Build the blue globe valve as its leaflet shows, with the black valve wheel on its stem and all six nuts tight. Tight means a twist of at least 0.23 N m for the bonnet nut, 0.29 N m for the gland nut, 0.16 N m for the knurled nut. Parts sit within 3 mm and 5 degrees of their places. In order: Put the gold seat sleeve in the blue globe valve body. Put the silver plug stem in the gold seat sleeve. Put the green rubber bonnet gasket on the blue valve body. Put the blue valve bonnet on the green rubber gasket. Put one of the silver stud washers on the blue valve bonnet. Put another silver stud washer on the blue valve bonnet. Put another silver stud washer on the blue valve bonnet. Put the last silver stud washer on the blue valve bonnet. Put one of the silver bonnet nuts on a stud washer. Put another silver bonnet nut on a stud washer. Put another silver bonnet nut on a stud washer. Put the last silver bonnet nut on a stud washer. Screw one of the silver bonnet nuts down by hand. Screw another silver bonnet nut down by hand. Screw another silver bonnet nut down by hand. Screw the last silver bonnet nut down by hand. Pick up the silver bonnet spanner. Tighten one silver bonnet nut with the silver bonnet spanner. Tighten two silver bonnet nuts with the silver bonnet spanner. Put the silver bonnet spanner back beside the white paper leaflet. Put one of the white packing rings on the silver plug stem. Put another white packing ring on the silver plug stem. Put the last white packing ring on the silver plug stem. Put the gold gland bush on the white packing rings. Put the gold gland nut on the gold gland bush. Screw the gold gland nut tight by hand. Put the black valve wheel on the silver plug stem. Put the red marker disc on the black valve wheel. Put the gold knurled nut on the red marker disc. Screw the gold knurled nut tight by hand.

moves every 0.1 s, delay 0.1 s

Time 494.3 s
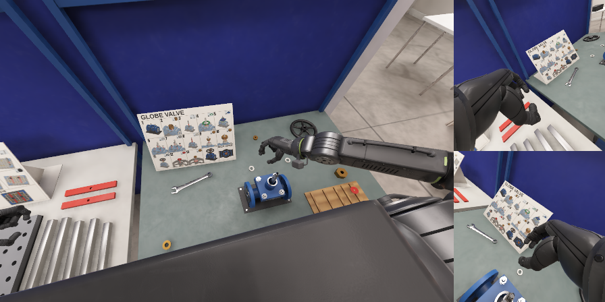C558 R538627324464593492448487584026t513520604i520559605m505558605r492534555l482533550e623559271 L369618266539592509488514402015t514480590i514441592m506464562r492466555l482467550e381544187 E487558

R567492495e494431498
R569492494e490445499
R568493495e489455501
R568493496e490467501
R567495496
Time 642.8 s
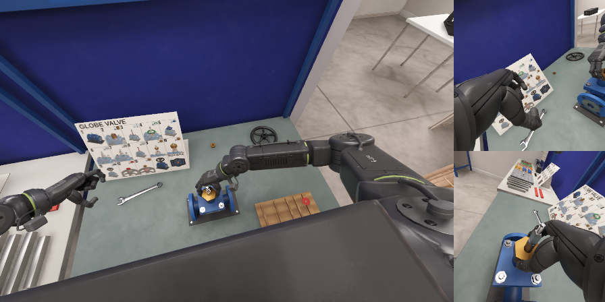C558 R484653298496594465401501514043t513511605i520567605m505568605r491535547l482535543e580592305 L409619290539592508488514402025t513487590i513434591m506464562r492467556l482467550e381566191 E487558

R501499499500514500500
R501499499500519500500
R502499499500521500500
R502499500500522500500
R502500501501521501500t509534490m499480494r500501499
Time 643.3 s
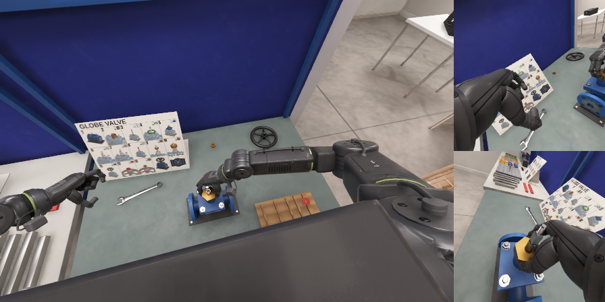C558 R484653298490594466406502533043t507512604i521566606m506569606r491535547l482535543e583595301 L409618290539592508488514402025t513487590i513434591m506464562r492467556l482467550e381566192 E487558

R502500501501517501500t512533491i497485497
R502500502501513501500t514532491i497486497m498481494
R501500500500499500500t515531492i497487497
Rt516531492
hold
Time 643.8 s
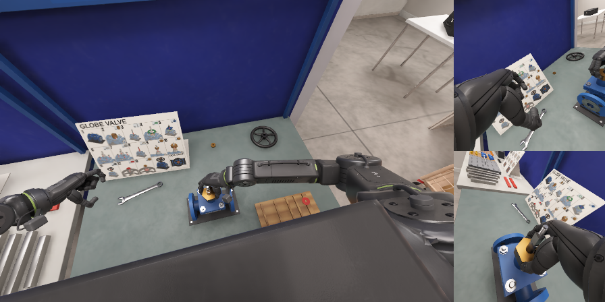C558 R484653298484594469414502551042t505512604i521565605m506569606r491536547l482535543e585600295 L409619290539592508488514402025t513487590i513434591m506464562r492467556l482467550e381566192 E487558

Rt515532491
R502499500
Rt511526494i497490498m499485496
Rt504510499i499496499m499494499
Rt499500500i501500500m500501500
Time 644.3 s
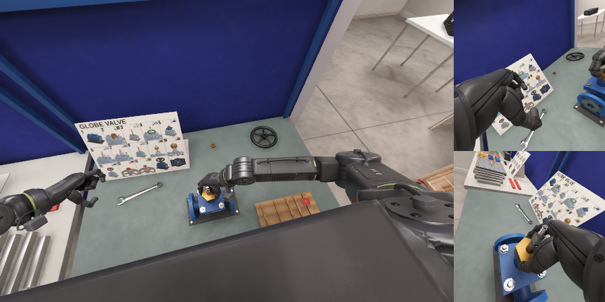C558 R484653297485594468412502547043t509512604i521565605m506568606r491536547l482535543e585598296 L409619290539592508488514402025t513487590i513434591m506464562r492467556l482467550e381566192 E487558

Rt499499500i500501500
Rt499499500i500502500m500501500
Rt500499500i499502500m500502500
Rt500495500i500504500m500505500r500500501l500500501
Rt502493500i499509500m500508500r500499503l500500502
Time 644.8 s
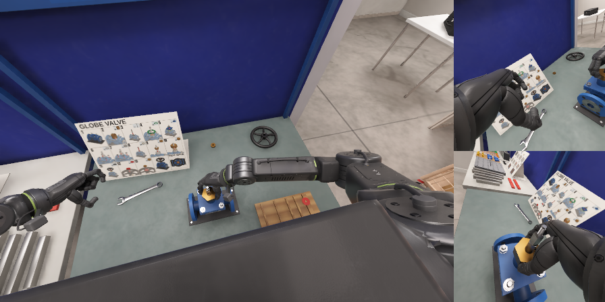C558 R484653298485594469412502548048t508509604i521568605m506571606r491536547l482535543e585599296 L409619290539592508488514402025t513487590i513434591m506464562r492467556l482467550e381566192 E487558

Rt503495500i499507500m500505500r500497504l500499502
R501500499t503499500i499502500m499500500r500499505l501498505
Rt502501500m499497500l500499503
Rt502501500r500500502
Rr500500502l500500501
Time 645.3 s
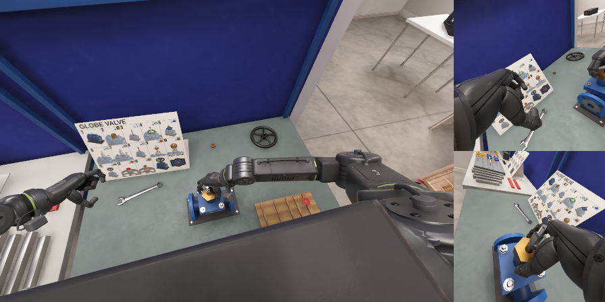C558 R484653298485594469412502548059t511503604i520575605m505576606r492534552l482533547e585599296 L409619290539592508488514402025t513487590i513434591m506464562r492467556l482467550e381566191 E487558

hold
Rr500500502l501500501
Rl501500501
R502499500l500500501
R505494507l500500501
R510488517l500500501
R515486527
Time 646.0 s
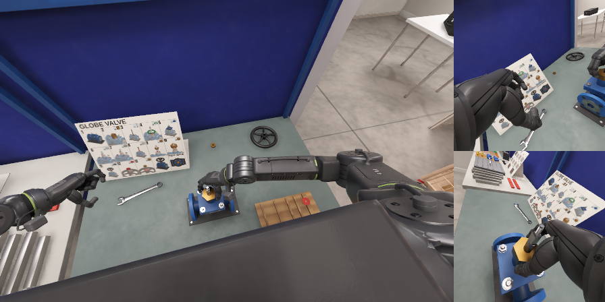C558 R485652299485594468412502548058t513504604i520574605m505574606r492534555l482533549e585598296 L409619290539592508488514402025t513487590i513434591m506464562r492467556l482467550e381566192 E487558

R518487533
R518489532
R515491527
R510494516
R506497507
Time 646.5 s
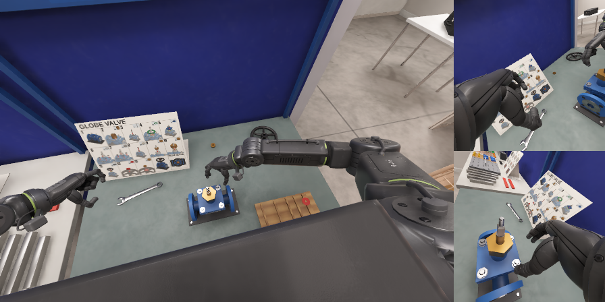C558 R491647312485594468412502548058t513504604i520574605m505574606r492534555l482533550e590590300 L409619290539592508488514402025t513487590i513434591m506464562r492467556l482467550e381566191 E487558

hold
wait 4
R500500499
R500501499
hold
R501500499
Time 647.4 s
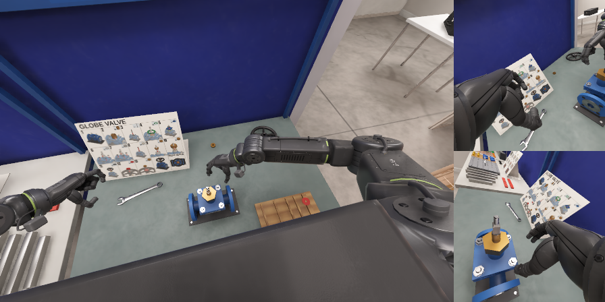C558 R492647313485594468412502548058t513504604i520574605m505574606r492534555l482533550e590589300 L409619290539592508488514402025t513487590i513434591m506464562r492467556l482467550e381566191 E487558

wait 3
R500497500500500501500
R498494500499501502500e500503497
R496489501499502504500e501507493
R495484503498503506500e502512488
R496480505498503507500e503516484
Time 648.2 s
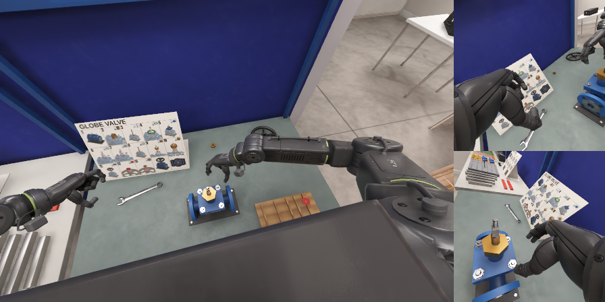C558 R491645313483593468413501549058t513504604i520574605m505574606r492534555l482533550e591590299 L409619290539592508488514402025t513487590i513434591m506464562r492467556l482467550e381566191 E487558

R499476507498505508500e504519479
R504474511499506509500e506520475
R511473514499508510500e508521470
R520473517499509510500e509521465
R531474519499511509500e510519461
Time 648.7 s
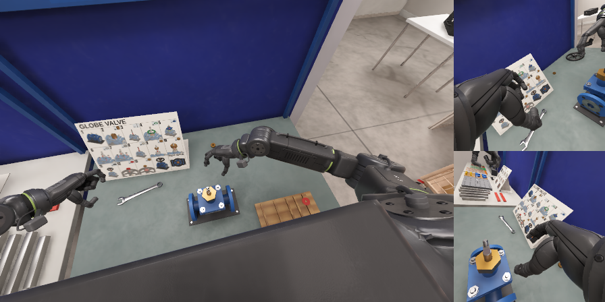C558 R490635317469589467417491555058t513504604i520574605m505574606r492534555l482533550e593597290 L409618290539592508488514402025t513487590i513434591m506464562r492467556l482467550e381566191 E487558

R541477520500512507500e511517457
R552481519500512505500e512514454
R560484516501512503500e513510453
R567487512502513501500e514506452
R571489508503512498500e515502453
